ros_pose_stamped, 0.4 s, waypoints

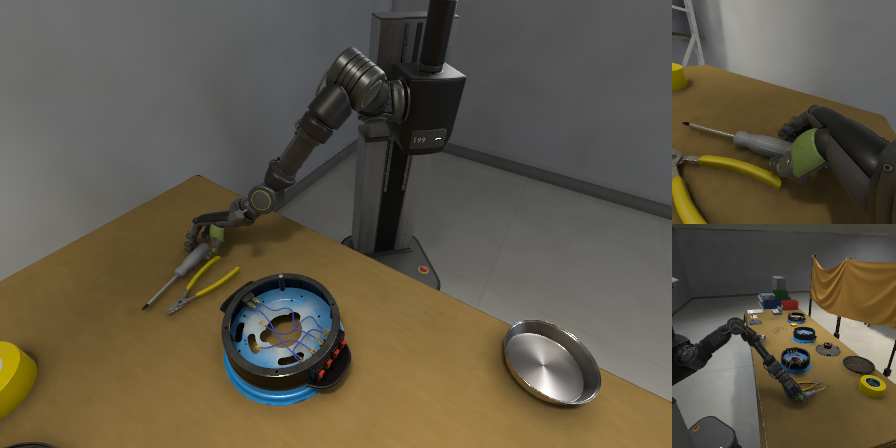R 321 -635 20, 38 -45 -81, -64 -76 12, 35, tips 16 25 113, 26 76 114, 7 75 115, -12 46 64, -26 44 58. Camera 909 -435 579, -73 16 -66, 20 98 2
pose: {position: {x: 0.3208, y: -0.6346, z: 0.0196}, orientation: {x: 0.900, y: -0.310, z: 0.263, w: 0.157}}
gripper: {position: 0.0345}
thumb: {thumb_x: 0.0160, thumb_y: 0.0249, thumb_z: 0.1131}
index: {index_x: 0.0256, index_y: 0.0763, index_z: 0.1139}
middle: {middle_x: 0.0067, middle_y: 0.0749, middle_z: 0.1146}
ring: {ring_x: -0.0123, ring_y: 0.0462, ring_z: 0.0636}
little: {little_x: -0.0258, little_y: 0.0439, little_z: 0.0584}

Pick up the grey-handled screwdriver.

pose: {position: {x: 0.3215, y: -0.6335, z: 0.0179}, orientation: {x: 0.900, y: -0.310, z: 0.263, w: 0.157}}
gripper: {position: 0.0245}
thumb: {thumb_x: 0.0163, thumb_y: 0.0290, thumb_z: 0.1132}
index: {index_x: 0.0256, index_y: 0.0728, index_z: 0.1139}
middle: {middle_x: 0.0067, middle_y: 0.0677, middle_z: 0.1146}
ring: {ring_x: -0.0122, ring_y: 0.0462, ring_z: 0.0637}
little: {little_x: -0.0260, little_y: 0.0439, little_z: 0.0580}
